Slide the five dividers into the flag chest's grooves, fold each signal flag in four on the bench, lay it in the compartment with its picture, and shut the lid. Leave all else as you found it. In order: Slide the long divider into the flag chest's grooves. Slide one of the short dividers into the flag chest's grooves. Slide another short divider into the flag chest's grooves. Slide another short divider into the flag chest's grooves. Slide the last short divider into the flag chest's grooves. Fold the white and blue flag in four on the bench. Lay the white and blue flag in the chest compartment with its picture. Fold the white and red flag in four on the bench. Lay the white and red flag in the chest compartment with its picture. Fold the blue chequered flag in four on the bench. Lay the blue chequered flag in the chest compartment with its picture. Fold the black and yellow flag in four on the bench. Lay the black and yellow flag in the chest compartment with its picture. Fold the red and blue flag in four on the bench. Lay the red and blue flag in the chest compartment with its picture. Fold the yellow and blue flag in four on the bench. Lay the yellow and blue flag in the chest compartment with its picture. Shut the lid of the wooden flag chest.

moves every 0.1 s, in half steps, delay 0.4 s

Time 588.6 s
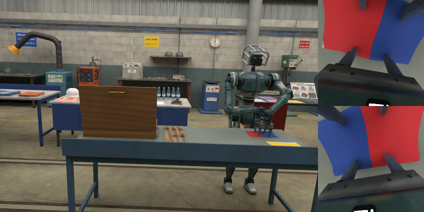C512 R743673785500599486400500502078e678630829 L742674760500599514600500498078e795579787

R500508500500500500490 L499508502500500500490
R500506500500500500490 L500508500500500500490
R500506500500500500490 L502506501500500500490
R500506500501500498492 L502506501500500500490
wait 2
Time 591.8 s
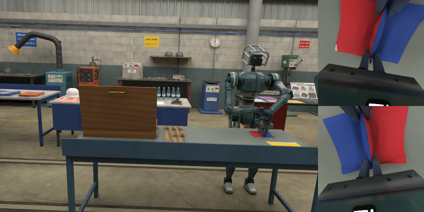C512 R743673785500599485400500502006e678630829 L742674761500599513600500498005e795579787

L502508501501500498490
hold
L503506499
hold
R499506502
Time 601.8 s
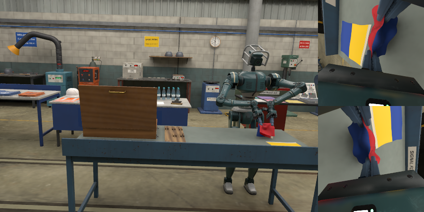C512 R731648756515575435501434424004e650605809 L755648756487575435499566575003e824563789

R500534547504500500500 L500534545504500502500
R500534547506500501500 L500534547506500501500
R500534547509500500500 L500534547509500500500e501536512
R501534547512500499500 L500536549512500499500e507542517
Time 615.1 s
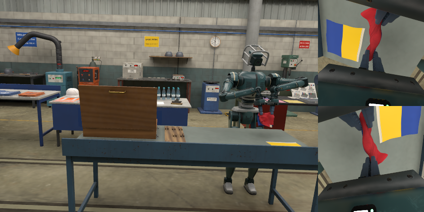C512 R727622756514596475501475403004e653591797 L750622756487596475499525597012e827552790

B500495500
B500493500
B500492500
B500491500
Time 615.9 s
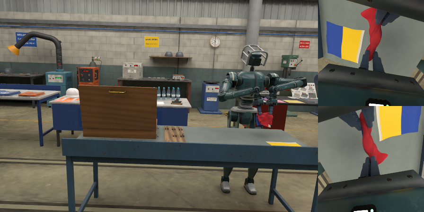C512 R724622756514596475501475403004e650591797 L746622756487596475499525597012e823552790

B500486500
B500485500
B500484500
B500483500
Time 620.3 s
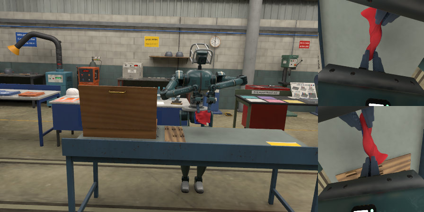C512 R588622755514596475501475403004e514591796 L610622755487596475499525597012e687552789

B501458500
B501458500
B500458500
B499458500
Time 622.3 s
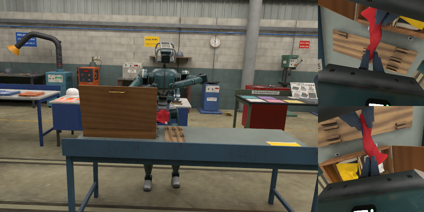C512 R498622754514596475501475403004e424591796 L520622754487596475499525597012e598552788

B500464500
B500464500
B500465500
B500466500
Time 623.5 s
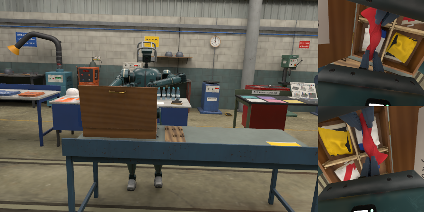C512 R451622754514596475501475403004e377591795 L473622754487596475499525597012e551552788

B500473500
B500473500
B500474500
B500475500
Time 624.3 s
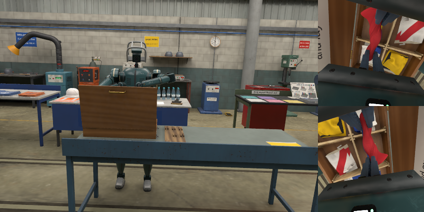C512 R426622753514596475501475403004e352591795 L448622754487596475499525597012e526552788

B500480500
B500481500
B500482500
B500483500
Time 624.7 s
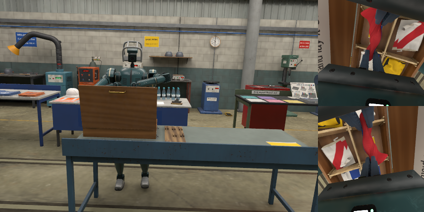C512 R416622753514596475501475403004e342591795 L438622753487596475499525597012e515552788

B500484500
B500485500
B500486500
B500487499
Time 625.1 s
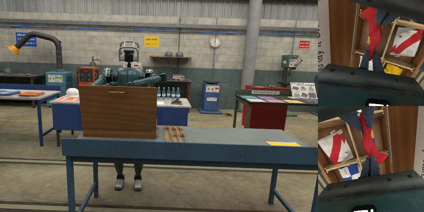C512 R407622753514596475501475403004e334591795 L430622754487596475499525597012e507552788

B500488499
B500489500
B500490501
B500492500
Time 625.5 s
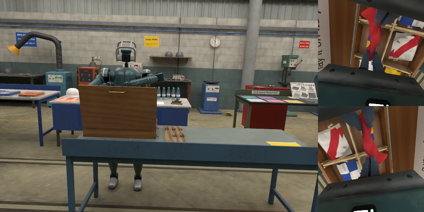C512 R401622753514596475501475403004e327591795 L423622754487596475499525597012e500552788

B500493500
B500494500
B500494500
B500496500
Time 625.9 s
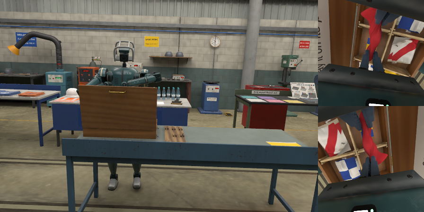C512 R396622753514596475501475403004e322591795 L418622754487596475499525597012e496552788

B500497500
hold
hold
hold
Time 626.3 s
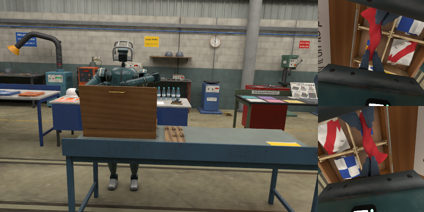C512 R393622753513596475501475403004e319591795 L415622754487596475499525597012e493552787

hold
R492500498 L492500498
R481502498 L481502498
R470502494 L470502494
R460504491 L460504491
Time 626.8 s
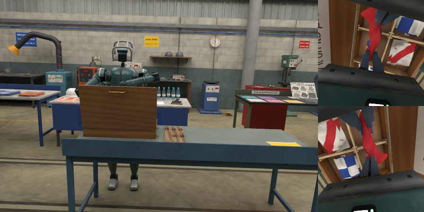C512 R392622753513596475501475403004e319591795 L415622754487596475499525597012e492552787

R450504489 L450504489
R441504489 L441506489
R439504488501500498500 L439506488502502501500
R440506486 L439506488
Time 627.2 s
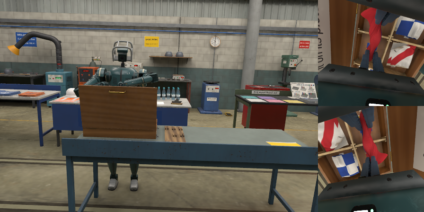C512 R388622752514596475501475403004e316591796 L410622752487596475499525597012e488552786

R443512485 L443512485499500502500e441508493
R448522484 L448522484
R463536480497502501500 L461536479497500501500
R477548478 L476548477
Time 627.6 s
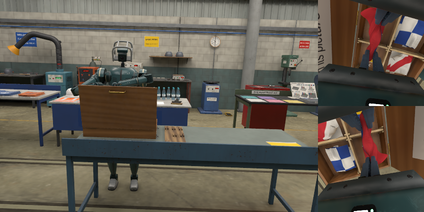C512 R373624749514596476501475403004e305590803 L396624749487596476500524597012e473555783

R489556477496500500500 L488556474495500502500
R494558475494500499500 L494558475493500501500
R497558474489500499500 L497556474488500501500
R498558477487500500500 L496556476484500501500
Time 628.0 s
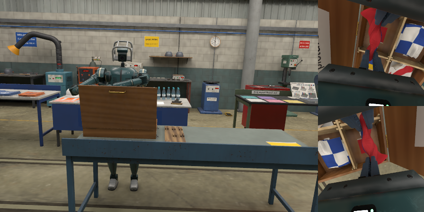C512 R365629745514596475500475403004e301590806 L387630745486596475500525597012e465558782

R499556488484500501500 L500556487487500500500e489524504
R501556503487500500500 L499558502488500501500e489522504
R500554518491500500500 L500554518491500500500
R500552531 L500552531
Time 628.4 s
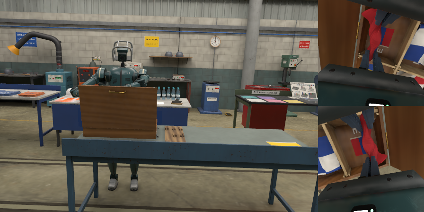C512 R364642740514594470500469405004e302594808 L386642740486594469500531595012e461566782

R501552538503500499500 L499552538504500500500
R501550538509500500500 L500552540509500500500
R499544535513500500500 L500544536513500500500
R500536531515500501500 L500534531515500501500
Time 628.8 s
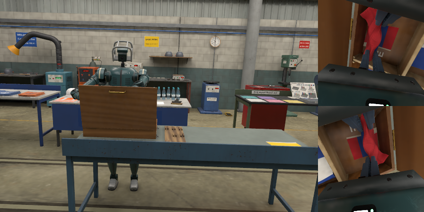C512 R364654741514591462500462408004e302599813 L386655741486591462500538592012e458572783

R501526525513500500500 L499526524513500500500
R500518518509500500500 L501518516509500500500
R499510511 L500510509
R500504504503500499500 L501504503
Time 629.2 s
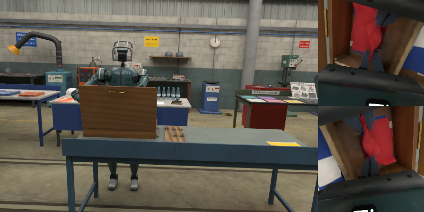C512 R364664749514594469500468405004e301603817 L386665749486594469500531595012e458578784

R499504502503500499506
hold
hold
hold
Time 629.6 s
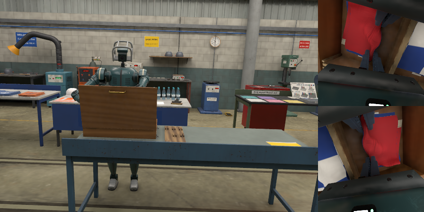C512 R364668752514595474500473404004e301604817 L386668752486596474500526596012e458581785

hold
R498502499500500500522 L499498497500500500514
R499500497
R500496496 L499496497
R502494496 L501496498
hold
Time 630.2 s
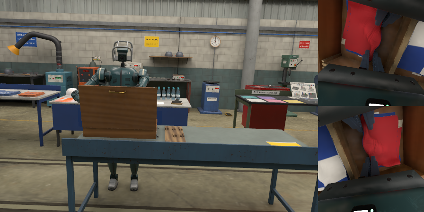C512 R364668752514596474500474403009e301604817 L386668752486596474500526596012e458581785

hold
hold
R499488502 L500488500
R499476502 L502476501
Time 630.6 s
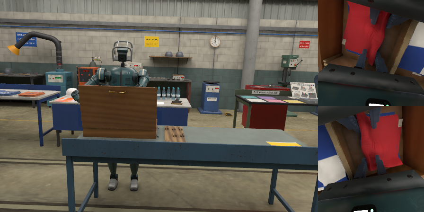C512 R364667752514596474500474403026e302604817 L386668752486596474500526596026e458581785

R497462501 L503462504e511472492
R496452503 L503452504501500498500e509464491
R499438502501500503500 L510438503e516460490
R504432502 L521432502501498498500e531456491
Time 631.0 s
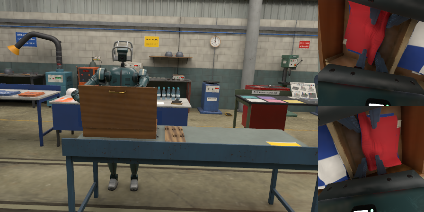C512 R364665752514596474500474403026e301603817 L386666752486595474500526596026e458580785

R508440497500500504500 L544440497502498496500e537454492
R514454494501502507500 L559454493501498494500e545458495
R520466490500502509500 L570466489500496491500e549468500
R523472489500502509500 L577474489500496491500
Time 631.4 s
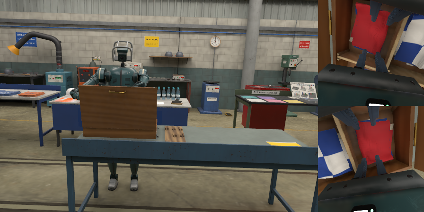C512 R364652752513596474501474403026e299599815 L389652752487596474500526597026e463570783

R521476488500502509500 L577474489500498491500
R520478490500502509500 L574476489500498491500
R519478489500500509500 L564480491502498492500
R515482492501500507500 L554484493502498492500
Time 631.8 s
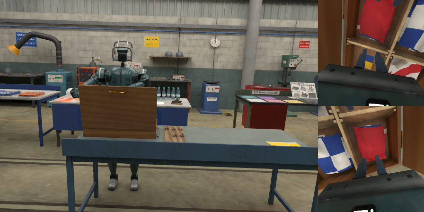C512 R367644751508596474501474403026e301597811 L401645751492596474499526597026e471564782

R512486495 L541488493
R508492497501500503500 L529490496499498497500
R504496497 L514494498
L505498498
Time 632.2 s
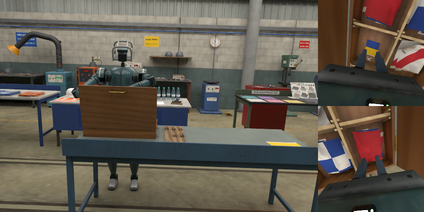C512 R372639749501597474502474403026e309595804 L418639749499597475499525597026e485559785

hold
hold
hold
hold
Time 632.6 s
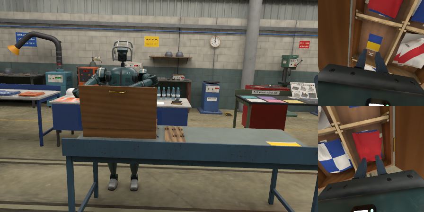C512 R373638748500597475502475403026e310595802 L421638749500597474499526597026e488558786

R500500500 B500501500
B500502500
B500503500
B500504500
B500506500
B500507500
B500508500
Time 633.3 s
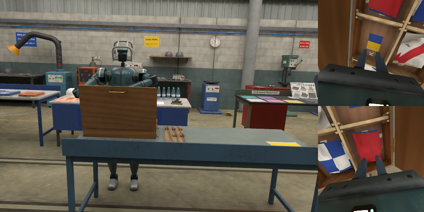C512 R373638748500597475502475403026e310595802 L422638749500597474499526597026e488558786

B500508500
B500510500
B500511500
B500512500
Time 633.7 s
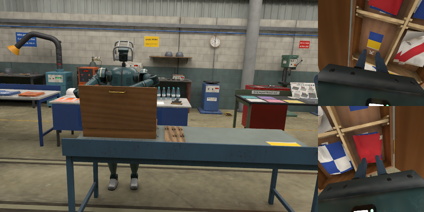C512 R376638748500597475502475403026e313595802 L424638749500597474499526597026e490558786

B500513500
B500514500
B500515500
B500516501
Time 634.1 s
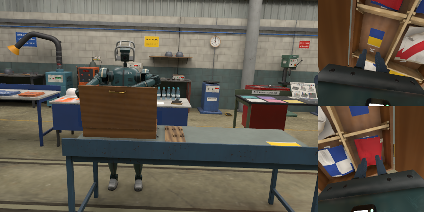C512 R380638748500597475502475403026e318595802 L429638749500597474499526597026e496558786

B500517501
B500518500
B500519500
B500520500
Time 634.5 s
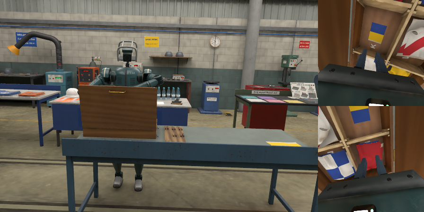C512 R387638748500597475502475403026e325595802 L435638749500597474499526597026e502558786

B500521500
B500522500
B500523500
B500525500
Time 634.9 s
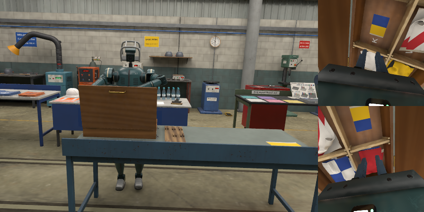C512 R395638748500597475502475403026e333595802 L444638749500597474498526597026e511558786

B501526500
B501526501
B500526501
B500527500
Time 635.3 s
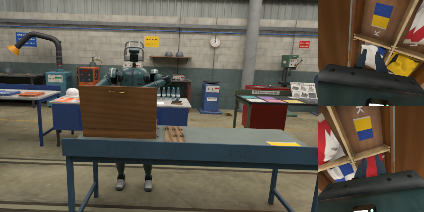C512 R403638748500597475502475403026e341595802 L452638749500597474498526597026e518558786

B500528500
B500529500
B500530500
B500531500
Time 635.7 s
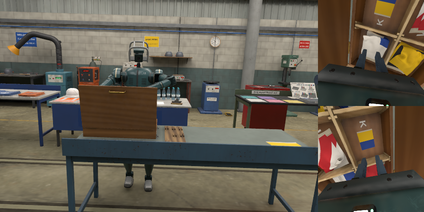C512 R415638748500597475502475403026e352595802 L464638749500597474498526597026e530558786

B500531501
B500532501
B500533500
B500534500
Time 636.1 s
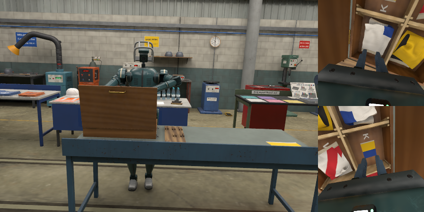C512 R428638748500597475502475403026e365595802 L476638749500597474498526597026e542558786

B500534500
B500535500
B500535500
B500536501
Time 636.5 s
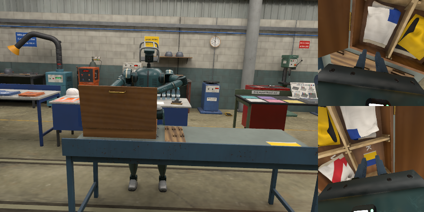C512 R442638748500597475502475403026e379595802 L490638749500597474498526597026e556558786

B500537501
B500537500
B501537500
B501538500
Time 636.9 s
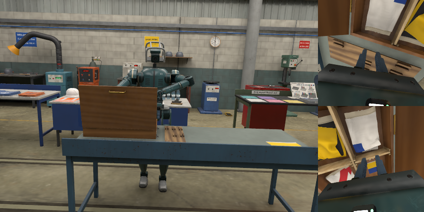C512 R457638748500597475502475403026e394595802 L506638749500597474498526597026e571558786

B500539500
B500539501
B500539501
B500539500
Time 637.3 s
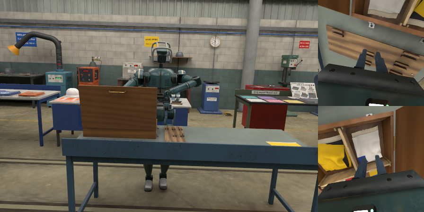C512 R473638748500597475502475403026e410595802 L522638749500597474498526597026e588558786

B500540500
B500541500
B500540501
B500541501
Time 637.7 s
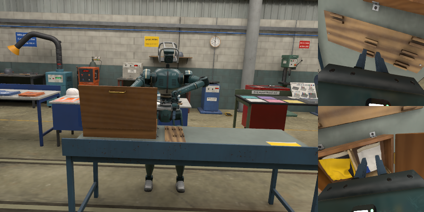C512 R491638748500597475503475403026e428595802 L539638749500597474498526597026e605558787

B500541500
B500541500
B500541500
B500541500
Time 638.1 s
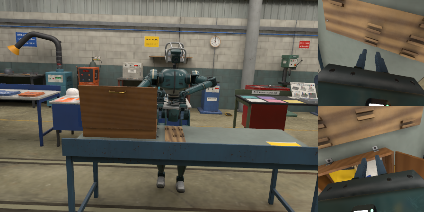C512 R511638749500597475503475403026e450595802 L559638750500597474498526597026e627558787

B500541500
B500541501
B501542501
B501542501
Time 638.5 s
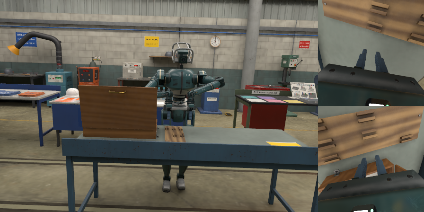C512 R526638749501597475503475403026e463595802 L575638750500597474498526597026e641558787

B500542500
B500541500
B500540500
B500541500
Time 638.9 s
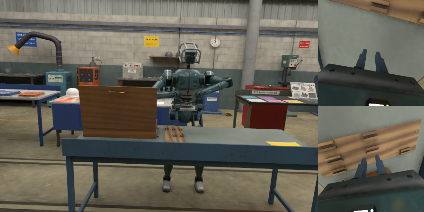C512 R545638749500597475503475403026e481595802 L593638750500597474497526597026e659558787

B500542500
B500541501
B500540501
B500540500
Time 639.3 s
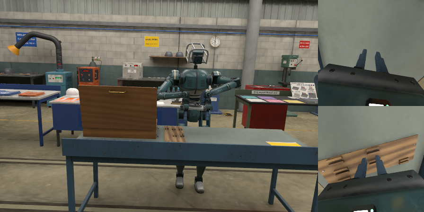C512 R563638749500597475503475403026e500595802 L612638750500597474497526597026e677558788

B500541500
B500541501
B500539501
B500538500
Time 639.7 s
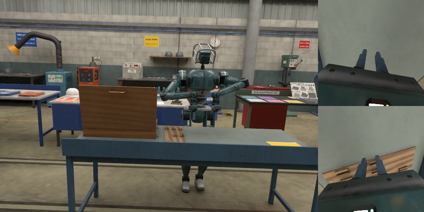C512 R581638749501597475503475403026e518595803 L630638751500597474497526597026e695558788

B500539500
B501539500
B501538500
B500538500
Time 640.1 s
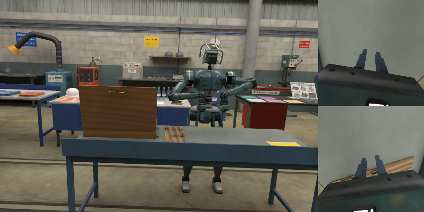C512 R601638749501597475503475403026e540595803 L650638751500597474497526597026e717558789

B500538501
B500537501
B500536500
B500535500
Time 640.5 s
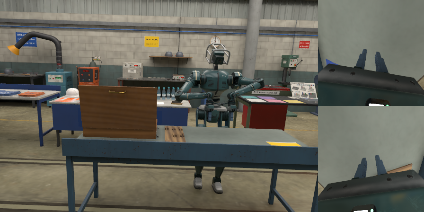C512 R616638749501597475503475403026e552595803 L664638751500597474497526597026e730558789

B500535500
B500534501
B500534501
B500533500
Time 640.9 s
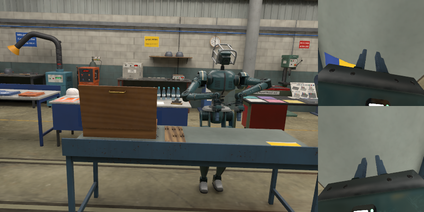C512 R634638750501597475503475403026e572595803 L683638751501597474497526597026e750558789

B500533500
B500531500
B500531500
B500530500
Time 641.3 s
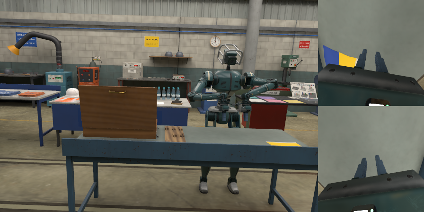C512 R647638750501597475504475403026e584595803 L696638752501597474497526597026e761558789

B500529501
B500529501
B501528500
B501527500
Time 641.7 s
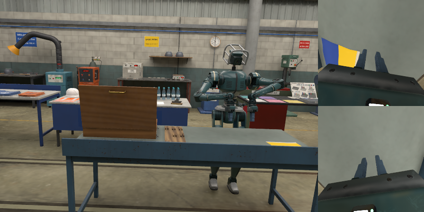C512 R661638750501597475504475403026e598595803 L710638752501597474497526597026e775558790

B500526500
B500525500
B500524500
B500523500
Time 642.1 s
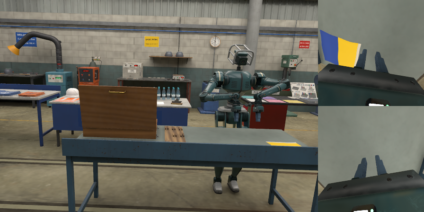C512 R674638751501597475504475403026e610595803 L723638752501597474497526597026e788558790

B500522500
B500521500
B500520501
B500519501
